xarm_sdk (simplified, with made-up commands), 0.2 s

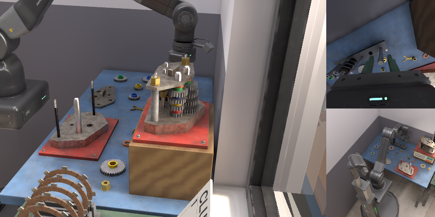R 687 -10 123, 0 0 -100, -34 -94 0, 40. Base. Camera 748 -1104 566, -10 90 -44, 99 12 3
arm.set_servo_cartesian([687.1, -9.6, 123.4, 179.8, 0.1, -19.8])
arm.set_gripper_position(306)
base.move(0.0, 0.0, 0.0)

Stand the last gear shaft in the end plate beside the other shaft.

arm.set_servo_cartesian([687.5, -9.7, 113.7, 179.9, -0.1, -19.8])
base.move(0.1, 0.2, 0.0)
